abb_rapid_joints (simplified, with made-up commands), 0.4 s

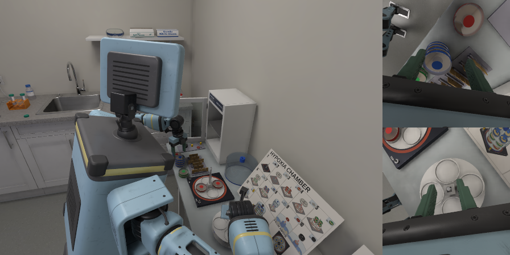R joints 106 79 -103 136 -107 45 12, 394 -238 115, 36 45 -81, 76 -65 -2, 37. L joints 77 60 -64 112 77 -91 -30, 441 307 80, 3 -6 -100, 98 21 1, 74. Torso joints 467. Base. Camera -72 -628 850, 47 74 -49, 85 -53 2
T_ROB_R: MoveAbsJ [106.0,78.7,-103.0,135.8,-107.4,44.5,11.8], v10, fine, tool0;
T_ROB_R: g_MoveTo 37.5;
T_ROB_L: MoveAbsJ [77.5,60.5,-63.7,112.5,77.0,-90.9,-29.8], v10, fine, tool0;
T_ROB_L: g_MoveTo 73.8;
Set_torso [467.3];
Set_base [0.0,0.0,0.0];

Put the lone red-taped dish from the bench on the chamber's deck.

T_ROB_L: MoveAbsJ [76.8,62.4,-64.8,106.6,76.5,-89.1,-53.7], v150, fine, tool0;
